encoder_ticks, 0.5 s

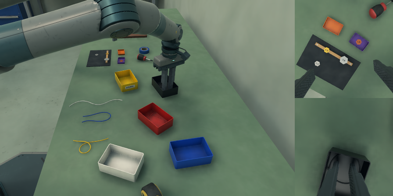R joints -66 139 36 74 121 -61 121, 695 -446 22, 0 0 -100, -97 25 0, 22. L joints 97 7 -87 68 -85 97 -119, 691 -15 151, 0 0 -100, 0 -100 0, 128. Torso joints 620. Camera 67 -934 587, 56 55 -62, 70 -71 1
1300,3633,2458,2893,3424,1351,3430,22,3155,2132,1061,2820,1081,3147,694,128,620

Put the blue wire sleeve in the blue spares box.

1390,3611,2457,2953,3418,1289,3389,22,3156,2132,1061,2821,1081,3147,695,128,620
